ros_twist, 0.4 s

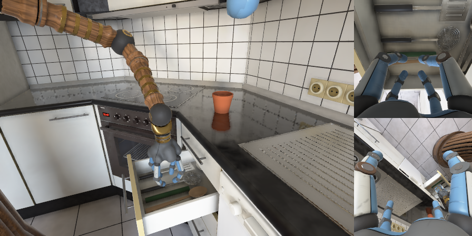R 516 -503 665, 0 0 -100, 0 100 0, 195, tips 0 -110 179, 109 0 179, 0 109 179, -109 0 179. L 559 78 108, 3 0 -100, 71 71 2, 50, tips 0 34 179, 35 0 179, 0 -35 179, -35 0 179. Camera 423 -521 636, 28 88 -39, 95 -32 -4

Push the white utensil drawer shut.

right_twist: {linear: {x: -0.001, y: 0.000, z: 0.001}, angular: {x: 0.00, y: 0.00, z: 0.00}}
right_gripper: {position: 0.195}
right_thumb: {thumb_x: 0.000, thumb_y: 0.000, thumb_z: 0.000}
right_index: {index_x: 0.000, index_y: 0.000, index_z: 0.000}
right_middle: {middle_x: 0.000, middle_y: 0.000, middle_z: 0.000}
right_ring: {ring_x: 0.000, ring_y: 0.000, ring_z: 0.000}
left_twist: {linear: {x: -0.181, y: -0.014, z: 0.123}, angular: {x: 0.00, y: -0.05, z: 0.00}}
left_gripper: {position: 0.050}
left_thumb: {thumb_x: 0.000, thumb_y: 0.000, thumb_z: 0.000}
left_index: {index_x: 0.000, index_y: 0.000, index_z: 0.000}
left_middle: {middle_x: 0.000, middle_y: 0.000, middle_z: 0.000}
left_ring: {ring_x: 0.000, ring_y: 0.000, ring_z: 0.000}
